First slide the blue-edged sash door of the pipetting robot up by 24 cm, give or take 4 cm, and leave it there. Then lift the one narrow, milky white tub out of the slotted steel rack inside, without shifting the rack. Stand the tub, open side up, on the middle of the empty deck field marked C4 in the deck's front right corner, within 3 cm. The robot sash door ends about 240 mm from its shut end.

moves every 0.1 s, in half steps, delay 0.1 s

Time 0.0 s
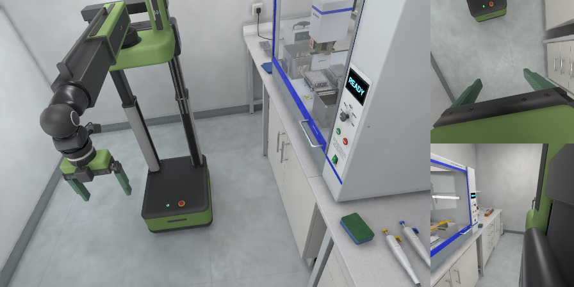C542 R408643359500600500600500508110e404576384

hold
R517500495493500498500
R542498485484500494493
R575494473472500490500
R607488462461500487496
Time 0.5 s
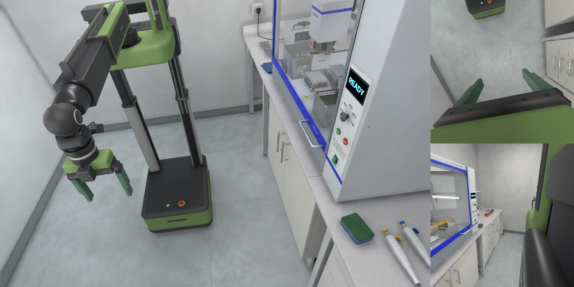C542 R413643357502600494600498509103e407576386

R630480459453500483500
R643470461450500479496
R650462470451500475500
R652454478454498472496
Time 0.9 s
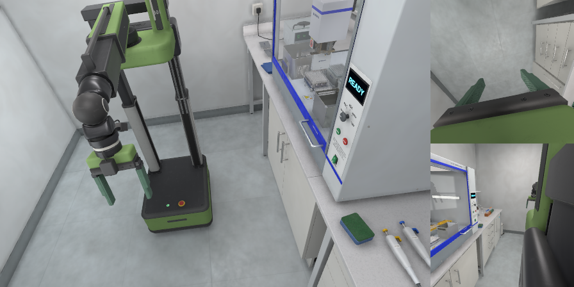C542 R433639351511595470599492510095e419576395

R653450490458498471500
R651446503462496470496
R649446518467496468500
R648446533473496466496
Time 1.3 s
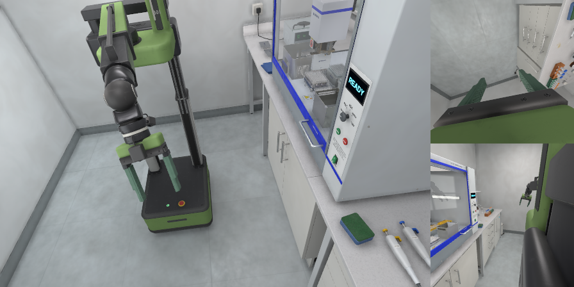C542 R456632350525584451597480514087e431576406

R643452551480494468500
R638458565486494469496
R630466580493492471500
R624472592500492473497
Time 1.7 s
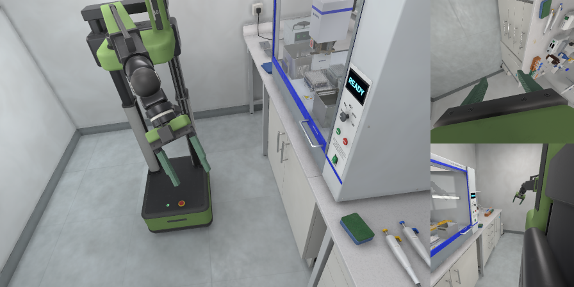C542 R477625358539574445592466519079e441576418

R618478602505490474500
R614482608509490474496
R612484610510488476500
R611484613512488478496
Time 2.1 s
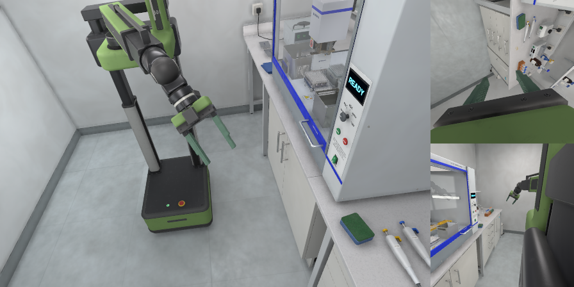C542 R495622374551570449586453522072e449576430

R607486614514488477500
R604486617516488476496
R603486620518488478500
R601486622520486477496
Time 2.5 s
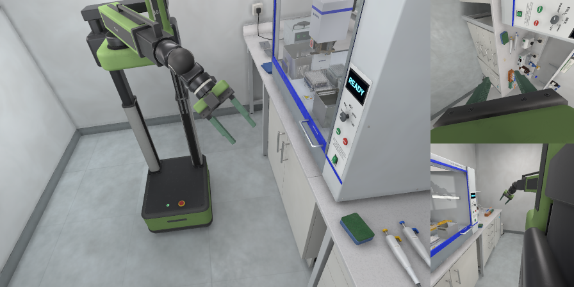C542 R512620392562566458578442523064e456576441

R599484623521486479500
R597484623523486479497
R596484626523486480500
R593484629525484480496
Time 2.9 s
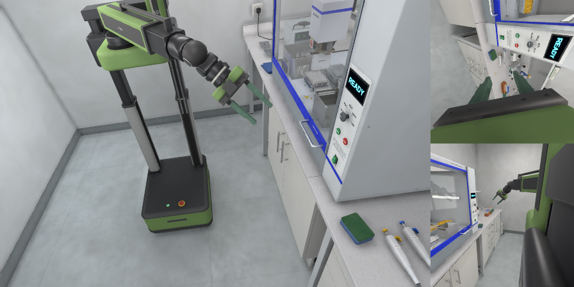C542 R527618410571563469570431521057e464576450

R590484632526484482500
R588484634528484483496
R584484635529484485500
R581482637531482486500
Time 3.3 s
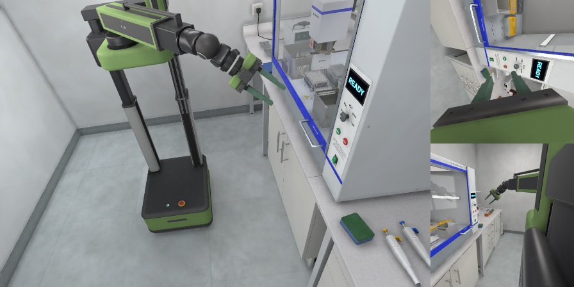C542 R541616431578560484562423516049e471576459

R578482635531482486500
R574480630532482488495
R565480614526484490500
R553482595522488491500
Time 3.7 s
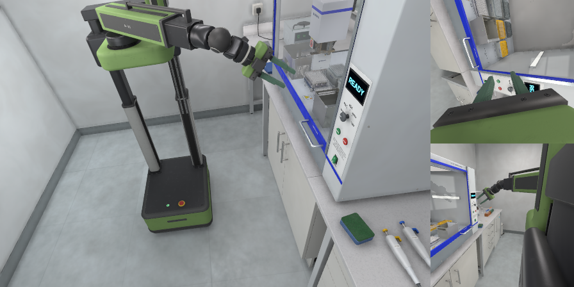C542 R553613450583556500556417508044e478576467

R537486566515490493500
hold
hold
hold
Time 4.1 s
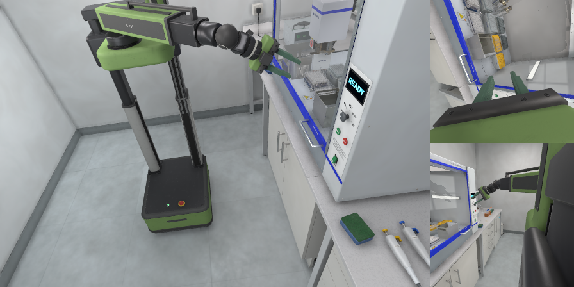C542 R558612459584554507553416505044e482576470

R501498502502500499500
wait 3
R499502498
R499508498e500508500
R499518498e500520500
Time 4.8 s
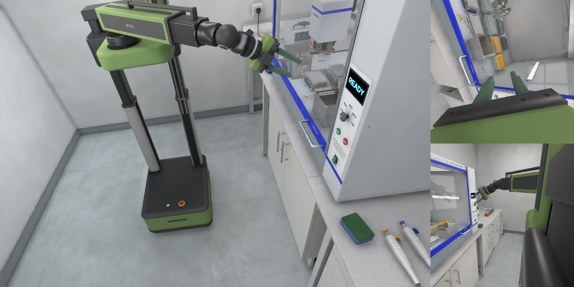C542 R558612459584553507553415504044e482576470

R500532500e500532500
R500544500e500544500
R500554500e501552502
R500564500e502558501
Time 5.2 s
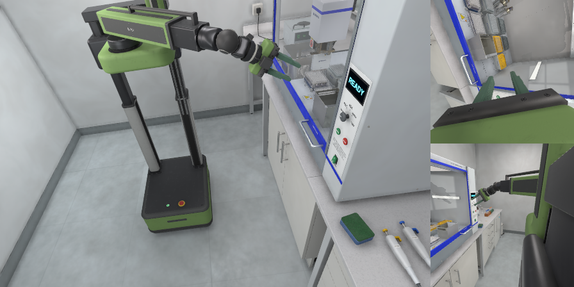C542 R558617459584553507553415504044e482582470

R500574500e506562500
R500576500e506562500
R500574500e504564501
R500570500e502564499
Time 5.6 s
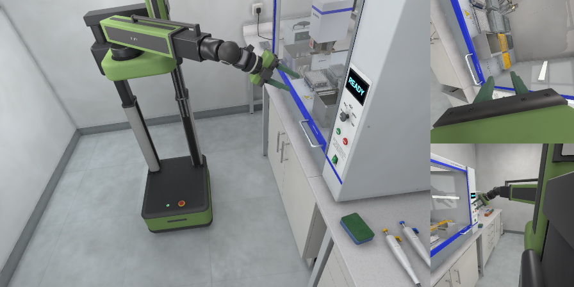C542 R558628459584555507554416504044e482591470

R499570498e502564499
R499570498e502564499
R499570498e502564499
R500570500e502564499
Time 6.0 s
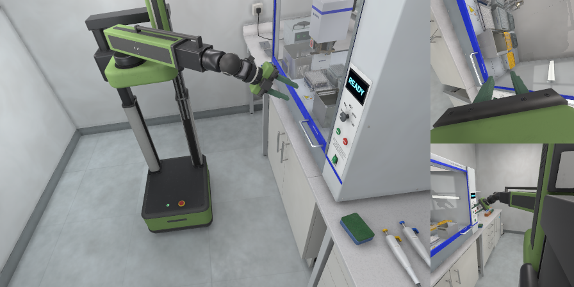C542 R558638459583555507555416504044e482601470

R500570500e501564502
R500568500e501564502
R500568500e500564500
R500568500e500564500
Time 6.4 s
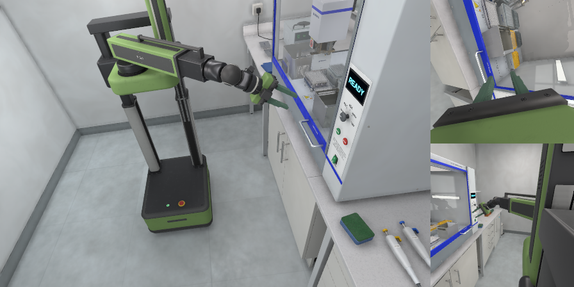C542 R558648459583555507555416504044e482611470

R500568500e500564500
R500570500e502564499
R500568500e500564500
R500570500e502564499
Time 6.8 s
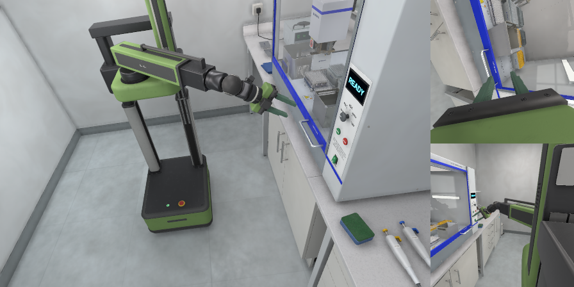C542 R558658459583555507555416504044e482621470

R500568500e500564500
R499570498e502564499
R499568498e500564500
R499568498e500564500
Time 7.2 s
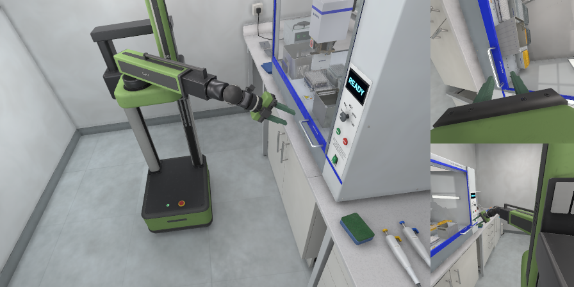C542 R558668459583555507554416504044e482631470

R500566500e500564500
R500560500e498564501
R500552500e496560501
R500540500e496546501
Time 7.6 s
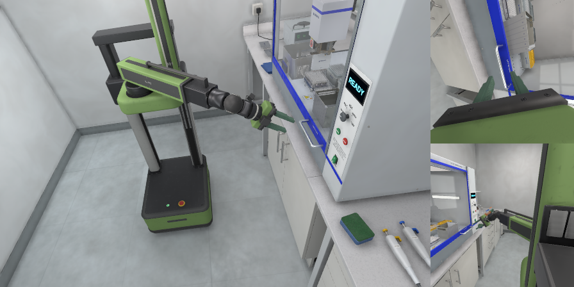C542 R558677459584554507554416504044e482641470

R500528500e498530501
hold
R500506500
hold
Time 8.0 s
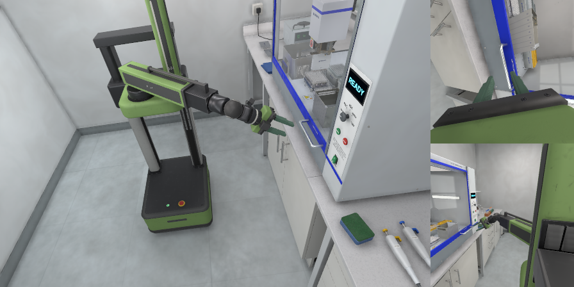C542 R558681459584553507553415504044e482645470

hold
R521504502499500502500
R545508503499500504500
R568512505500500506500
R580516503498500509496
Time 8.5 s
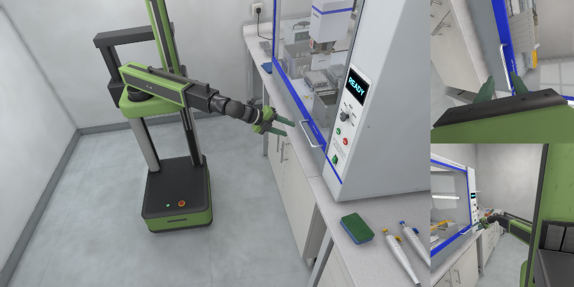C542 R561681459584554507554416504044e487645470

R576522504499500511500
R566526505498500513491
R554532505499500517500
R545538503497500520500
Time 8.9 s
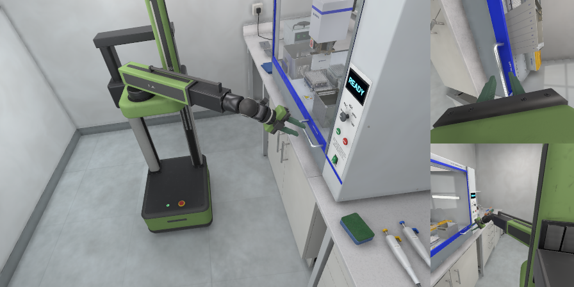C542 R573685460580559507559419505033e500645469

R536540502498500521500
R532538503498500521500
R521526502498500515500
R513516500
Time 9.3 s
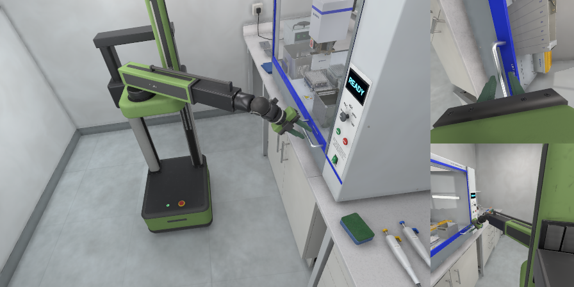C542 R579690460573568506567426506033e509645469

hold
R502502499501500502467
hold
R500500500500500500500
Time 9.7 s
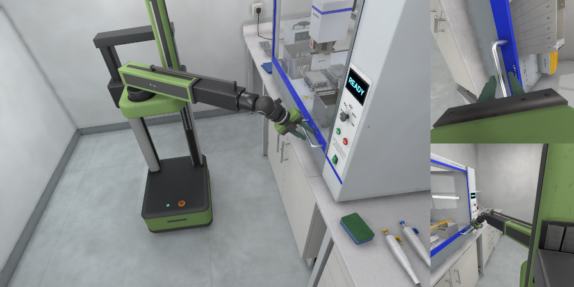C542 R580692460572570506569428506024e511645469

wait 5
R500496500
R500490500e501492502
R500480500e501482502
R500466500e501468502
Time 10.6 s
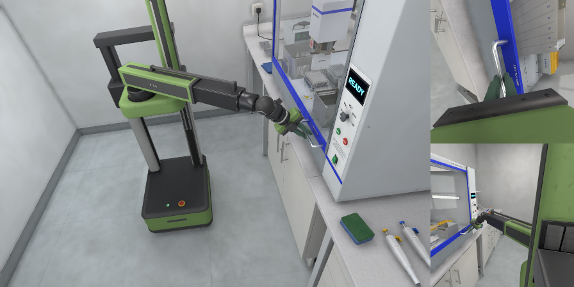C542 R580692460571570506570428506014e510644469

R500454500e500456500
R500442500e498448501
R498426501e492442500
R498414501e487438500
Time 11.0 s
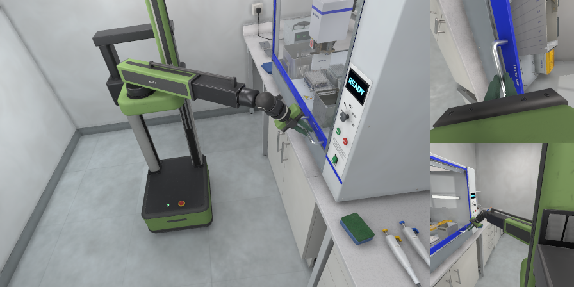C542 R580685460571570506570428506014e510637469

R498414501e487436500
R498418501e492436500
R498420501e494436500
R498424501e496436501
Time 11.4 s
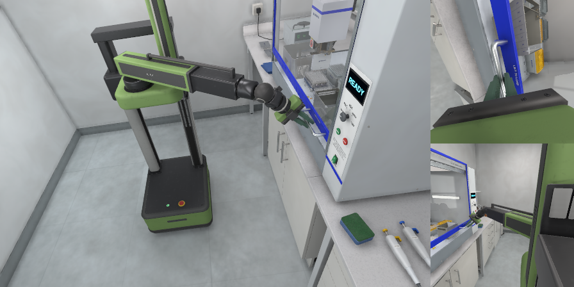C542 R580674460573568506568427506014e509627469

R498424501e496436501
R498424501e496436501
R498424501e496436501
R498424501e496436501
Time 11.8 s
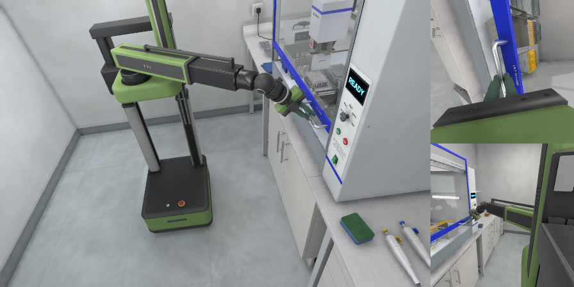C542 R580664460573568506568427506014e509617469

R498424501e496436501
R498422501e496436499
R498422501e496436501
R498424501e496436501
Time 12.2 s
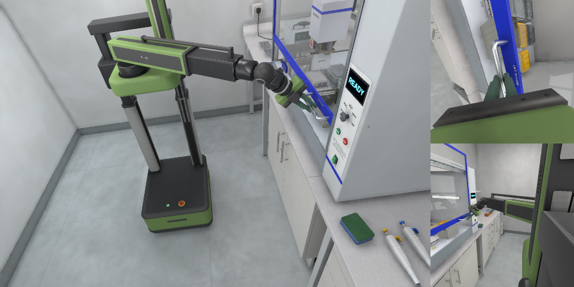C542 R580654460573568506568427506014e509607469

R498422501e496436501
R498426501e498436501
R498424501e496436501
R498424501e496436501
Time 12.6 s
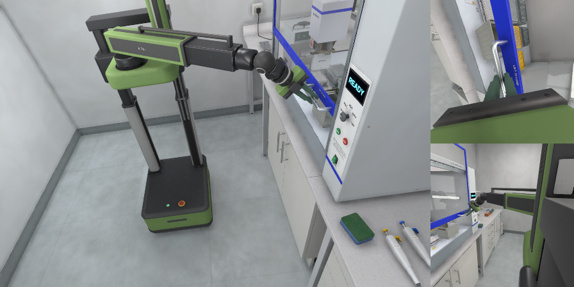C542 R580644460573568506568427506014e509597469

R498426501e498436501
R498424501e496436501
R498426501e498436501
R498432501e500436500
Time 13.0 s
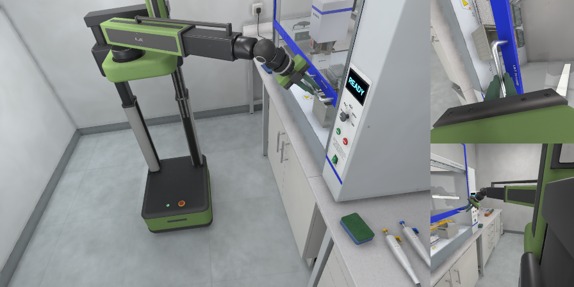C542 R580634460573568506568427506014e509587469

R498442501e504440501
R498454501e509454502
R498472501e506470500
Re504488501
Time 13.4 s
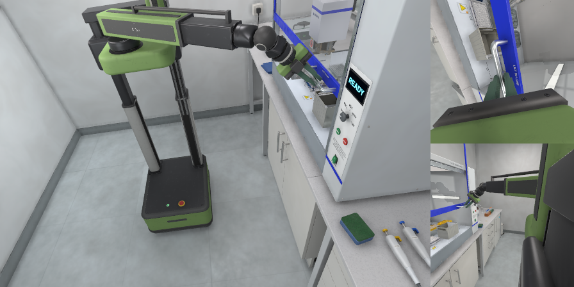C542 R580626460572569506569428506014e510579469

hold
hold
hold
R500504500501500502519
hold
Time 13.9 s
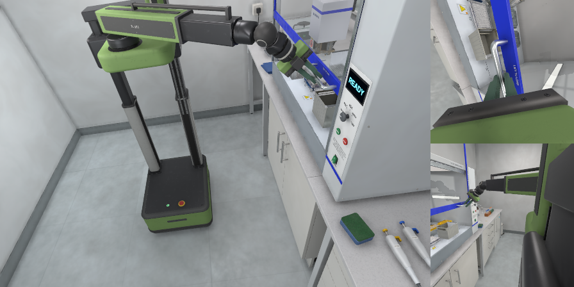C542 R580625460572569506569428506014e510578469

hold
R500504500500500500500
R493494498500500494500
R479476498502500485500
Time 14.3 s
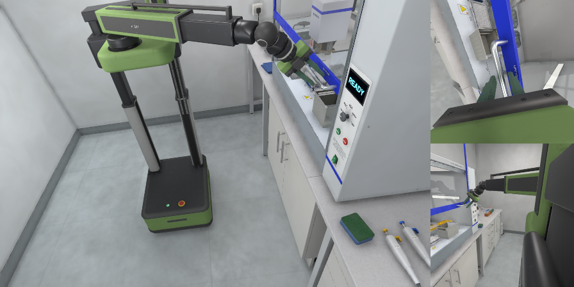C542 R580625460571570506570428506033e510578469

R466458500495496476500
R461450503483488472500
R464450511466478470493
R472456517452470473500
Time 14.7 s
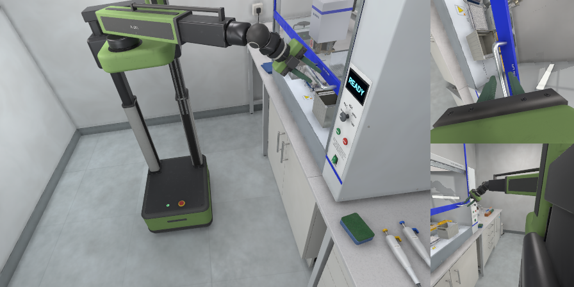C542 R575620460579561506561421511033e500579471

R480460523441466476490
R484464524435464478500
R485464525431462479496
R485464527429462479500
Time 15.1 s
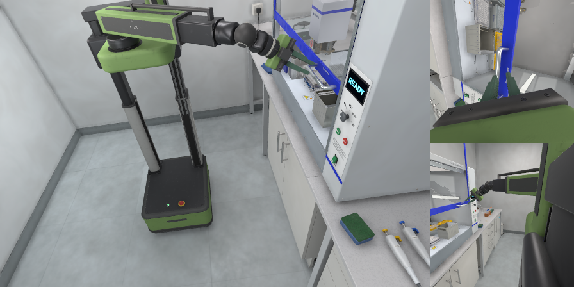C542 R572614464585552503546423545018e493579476

R485464527429462479496
R486464529429462479500
R485462527429462479494
R485464527429462479500
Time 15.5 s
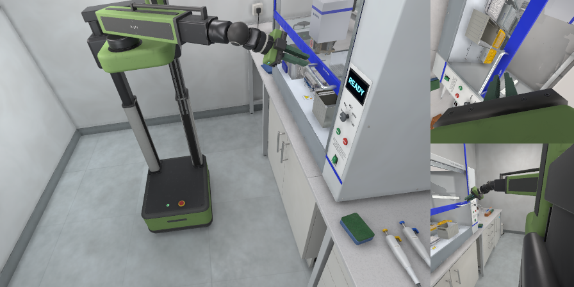C542 R570608468590544502526443578008e488579480

R485464527432462481500
R487468525436464482500
R490474522447470484500
hold
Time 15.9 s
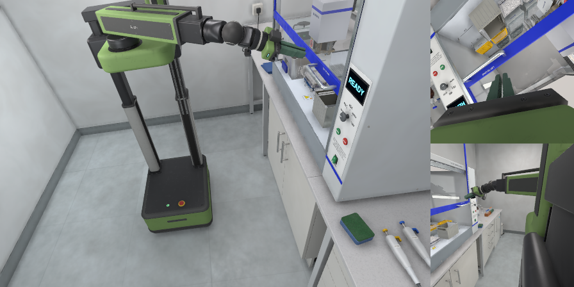C542 R567603472593537506505473596006e484579482

R496490507
hold
hold
hold
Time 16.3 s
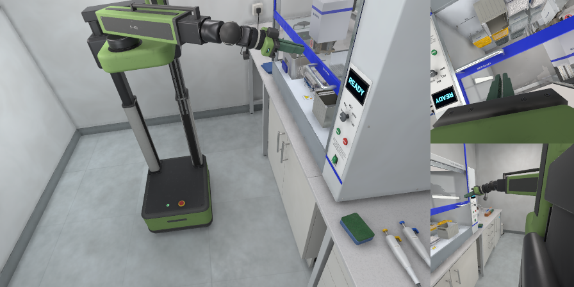C542 R567602474594534508498483599006e483579482

hold
R500502500
R500506500e500506500
R500516500e500516500
R500528500e500528500
R500540500e500542500
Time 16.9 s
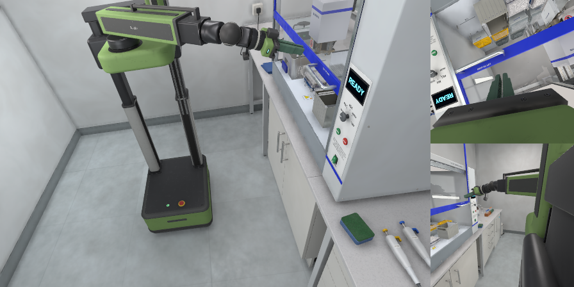C542 R567603474594535508498483599006e483580482

R500552500e502550499
R500562500e502558499
R500572500e504562499
R500576500e504564499
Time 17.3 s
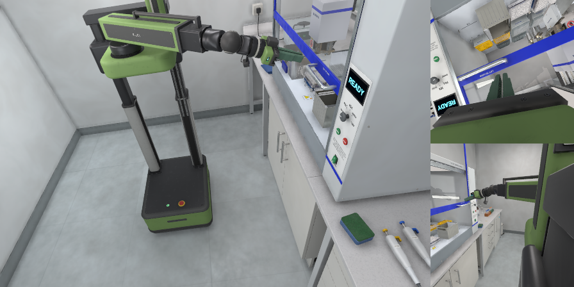C542 R567612474593535508498483599006e483588482

R500572500e502564499
R500572500e502564499
R500568500e502564499
R500568500e502564499
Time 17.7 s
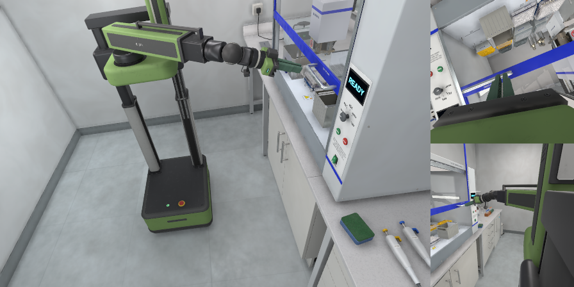C542 R567623474593536508498483599006e483598482

R499570498e502564499
R499570498e502564499
R499570498e502564499
R500570500e502564499
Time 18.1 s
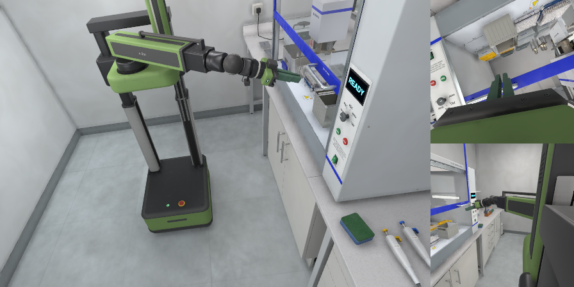C542 R567633474593536508498483599006e483608482

R500568500e502564499
R500568500e502564499
R500568500e502564499
R500568500e500564500
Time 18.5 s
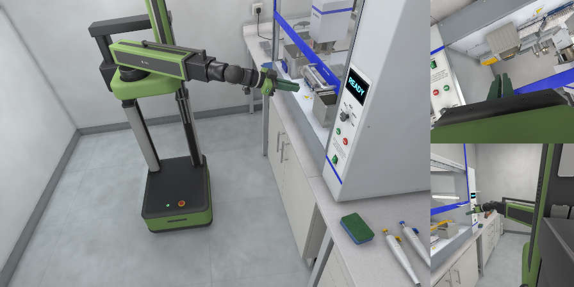C542 R567643474593536508498483599006e483618482

R500568500e502564499
R500566500e500564500
R500566500e500564500
R500568500e502564499
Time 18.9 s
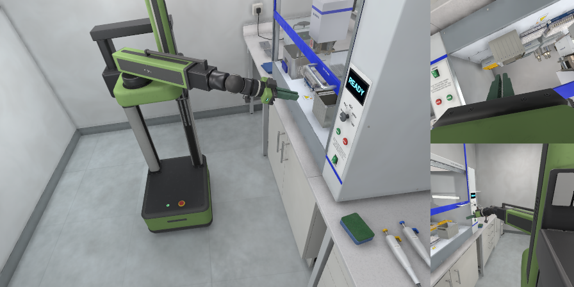C542 R567652474593536508498483599006e483628482

R500570500e502564499
R500570500e502564499
R500568500e502564499
R499564498e499564498
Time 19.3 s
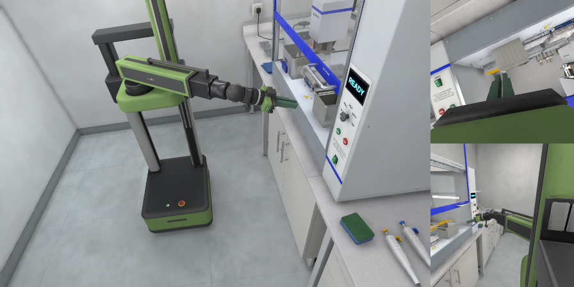C542 R567663474593536508498483599006e483638482

R499556498e498564499
R499546498e498554499
R500534500e498540501
hold
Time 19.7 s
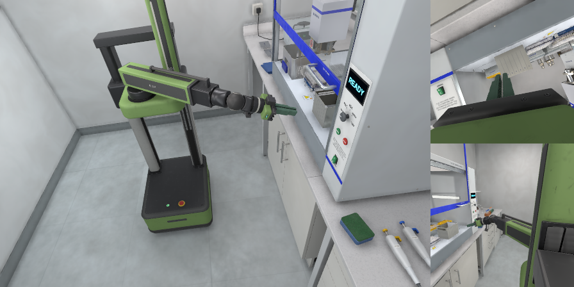C542 R567670474593535508498483599006e483647482

hold
hold
hold
R523484501493498492500
R549466502489496483500
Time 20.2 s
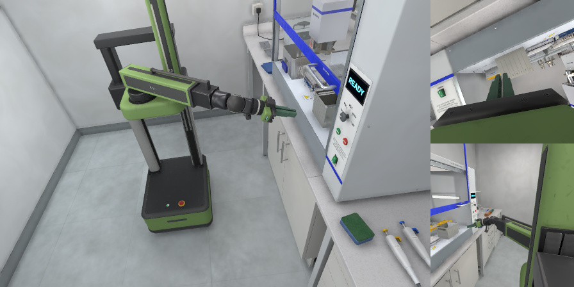C542 R567671474594534508498483599006e483648482

R577444506484496474500
R594432507480494466500
R600432508480494468500
R598442508484496474500
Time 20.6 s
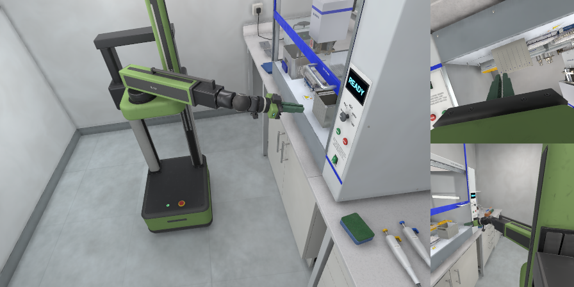C542 R578664474597523508494493600006e493648482

R592464508489498483500
R583484506493498492500
R571498508496498499500
R560506505
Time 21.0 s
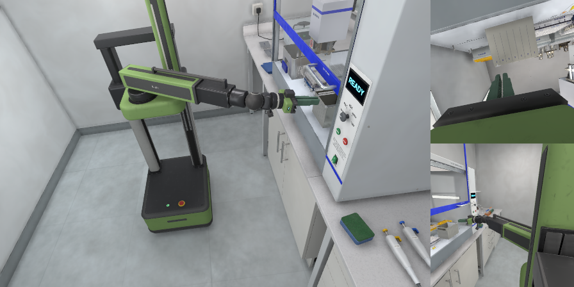C542 R592659476598515508492500600006e505648482

R540506503
hold
hold
hold
